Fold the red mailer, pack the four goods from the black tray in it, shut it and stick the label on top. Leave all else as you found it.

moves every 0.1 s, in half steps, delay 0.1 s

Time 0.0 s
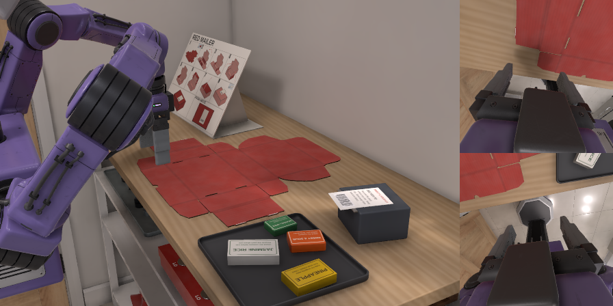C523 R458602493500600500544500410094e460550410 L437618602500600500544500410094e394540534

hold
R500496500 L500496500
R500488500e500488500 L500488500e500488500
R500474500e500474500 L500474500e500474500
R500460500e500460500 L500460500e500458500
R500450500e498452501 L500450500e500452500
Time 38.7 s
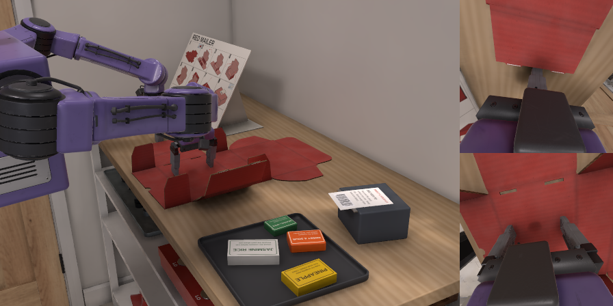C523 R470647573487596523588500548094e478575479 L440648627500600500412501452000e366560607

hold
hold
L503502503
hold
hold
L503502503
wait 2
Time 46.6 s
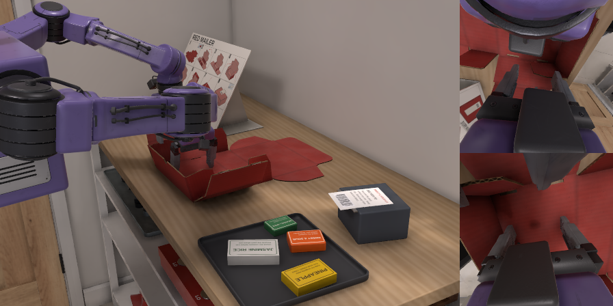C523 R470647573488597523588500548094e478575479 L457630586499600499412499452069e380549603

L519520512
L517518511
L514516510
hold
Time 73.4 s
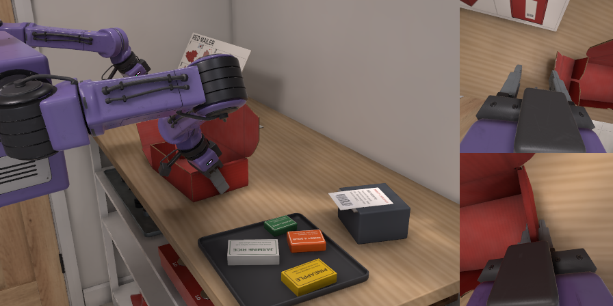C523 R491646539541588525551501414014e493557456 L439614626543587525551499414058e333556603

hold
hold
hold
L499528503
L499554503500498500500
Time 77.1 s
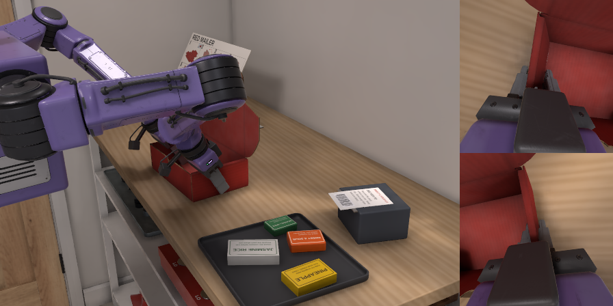C523 R491646539541588525551501414013e493557457 L461646588541587526552501415036e376553605

L502510506501500496497
L500498506502500495490e483506506
L498488513502500495490e477506506
L495482516504502494490e474502505
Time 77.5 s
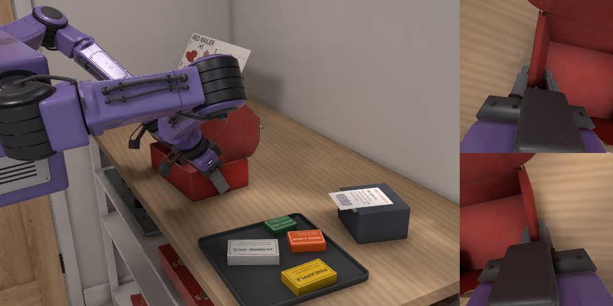C523 R491646539541588525551501414013e493557456 L461646588540588525553500415032e375553605

L497484516504502494490
L499492511505500496490
L501498508503500497490
L502500506504500499491
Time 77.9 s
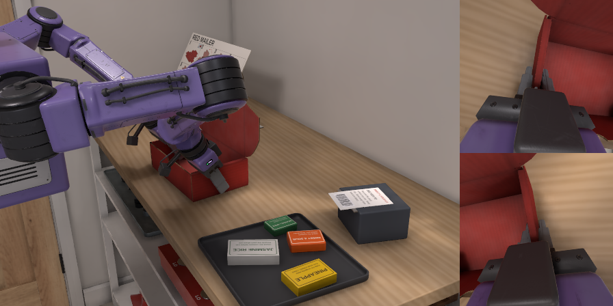C523 R491646539541587526551501414013e493557456 L460644590542587525552499415018e371553606

L501500504504500499492
L501500502504500499493
L503498501501500497493
L503500501501500497493
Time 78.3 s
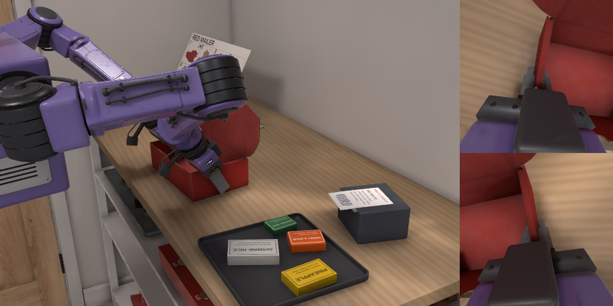C523 R491646539541587526551501414013e493557456 L460644591542587526552500415013e371553606

L504498499499500498494
hold
hold
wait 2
L503508501499500498508
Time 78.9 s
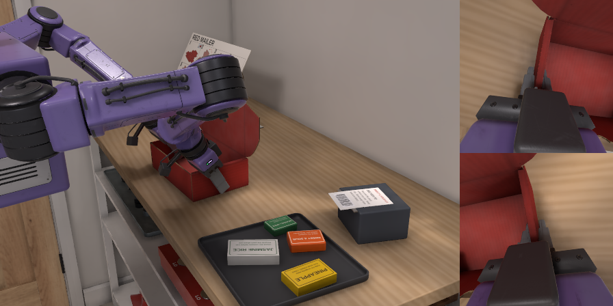C523 R491646539541587525551501414013e493557456 L460644591542587526552501415013e372553606

L501516502
L501520502
L499520503
L499522503
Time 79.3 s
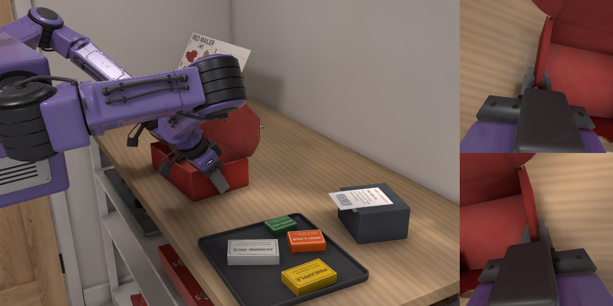C523 R491646539541588525551501414013e493557456 L460645591542587526552500415013e372553606

L499526503502500499508
L499530503
L499530503
L499530503
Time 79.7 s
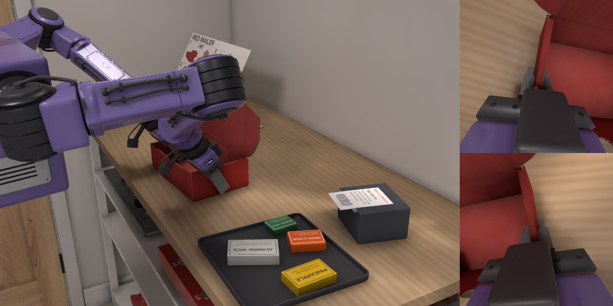C523 R491646539541588525551501414013e493557457 L460646591542587526552500415014e373553606

hold
hold
hold
R503506501502498495508 L501526504
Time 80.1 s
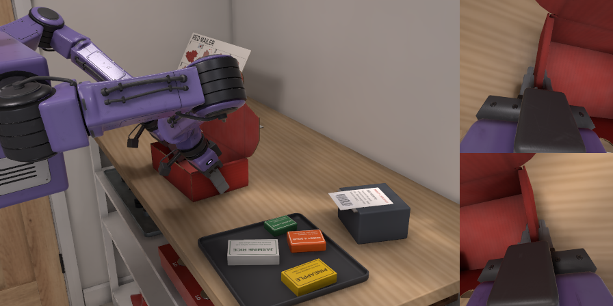C523 R491646539541588525551501414013e493557457 L460646591541588525552500414014e373553606

R506504504 L501512502
R510504503 L504500499
R516502490501498497500 L513496487
R524504473 L522496471
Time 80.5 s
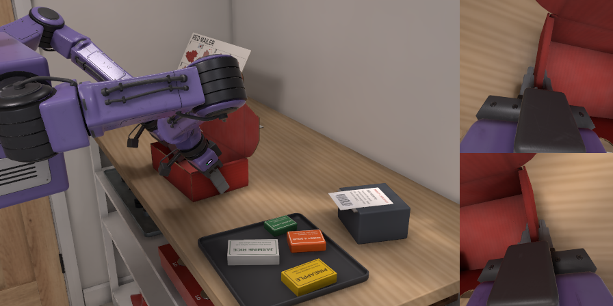C523 R491646539542587525551500414014e493557456 L460646591541588525552500415014e373553606

R530506452e514498455 L532498453501502497500
R536506439500502500500e517500444 L539500440501504497500e549506488
R540506431500504500500e515498438 L545500434
R541506429e513496432 L546500431501504497500
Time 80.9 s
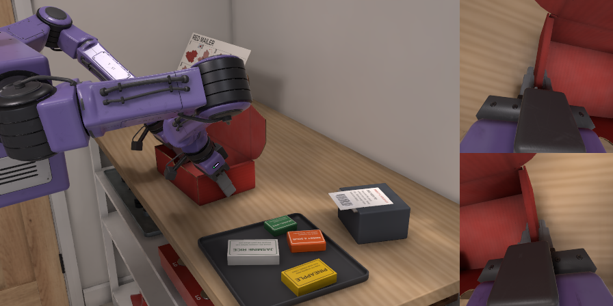C523 R496645533542587526552501414014e495556449 L465646584542587526552501415014e380553604

R541506429499504498500e509498434 L546500431499504498500
R538506432 L543500434
R535508442499504498500 L539500442499504498500
R528508452500504500522 L532500453501504497522
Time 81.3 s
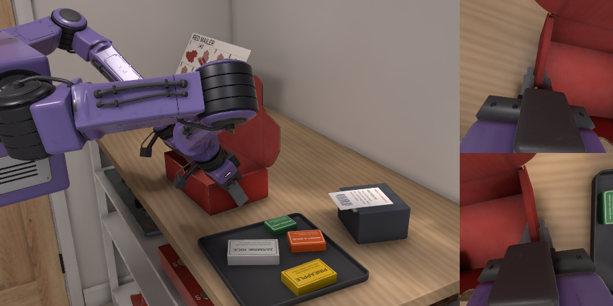C523 R503645520542587525550501414014e497555436 L473646572542587525551500414014e391554599

R517508471 L520500472
L508502487
hold
R502506499
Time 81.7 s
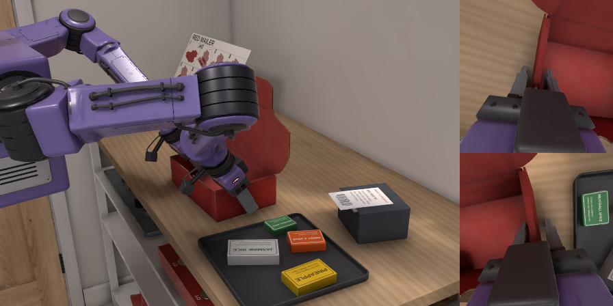C523 R506646514542587525549501413036e497554430 L477645565543587525549501413036e397554596

R502506499501500497500
hold
hold
hold
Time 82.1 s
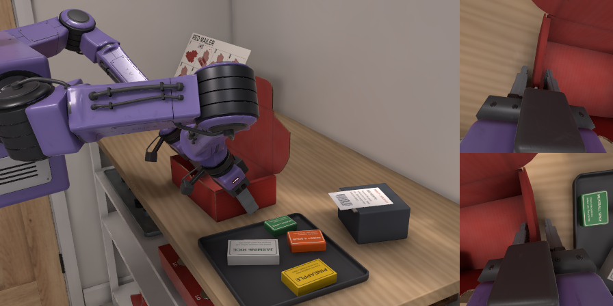C523 R506645514543587525549501413036e497554430 L477645565543587525549500413036e397554596

R501476497 L501474502
R501444497 L501440502
R502398495500500500500e491452463 L501398504e469446508
R500380481499504504520e487448450 L494376506e457438510
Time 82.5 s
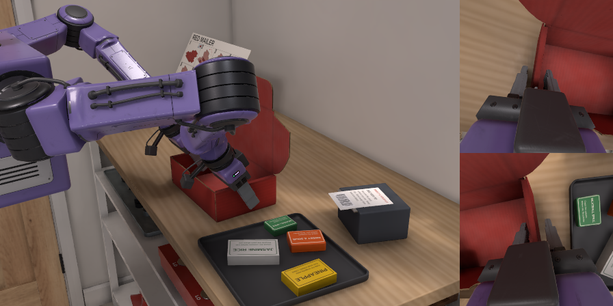C523 R507640514543587525549501413036e497552428 L477639566543587525549500413036e395551596

R500406439498518520500e482462417 L479368520e438438515
R502452394495532535520e476486392 L464372538e418444520
R503494360491544548500e469508378 L446394563e393462528
R504508351490548550507e464520381 L430418581e374488533
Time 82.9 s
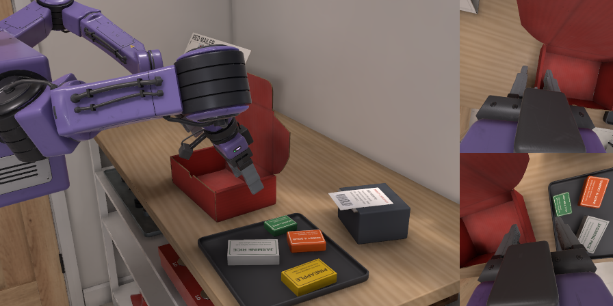C523 R507625501533592519537505407075e494545415 L473616570544586525549500413036e385540599

R503512353487548549500e459526393 L417460596e365516532
R499510363485544543500e458528409 L410498601e367538525
R499508386484538535500e464524432 L419536589e389552517
R499506411486530528500 L439554569
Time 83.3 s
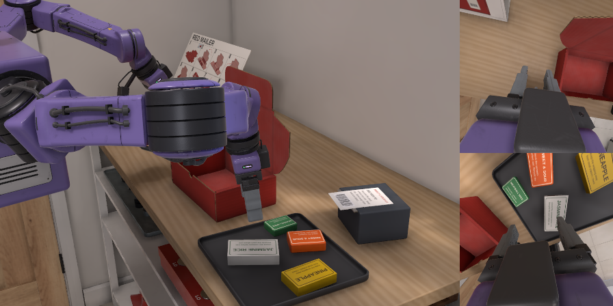C523 R507626475509599506508505400082e486549394 L458609587544586525549500413036e361541605

R501506447489518518500 L466546541
R502504474494508508500
L497506503
hold
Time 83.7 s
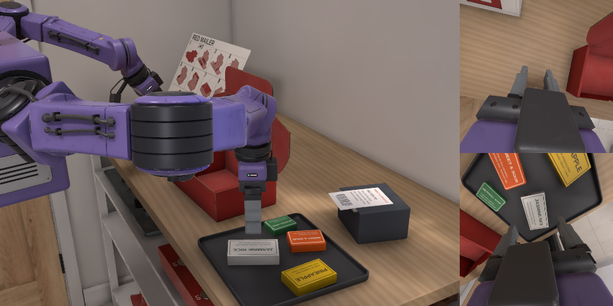C523 R508627466500600501497501400082e483552388 L452616594544586525549500413036e351548606

hold
hold
hold
hold
hold
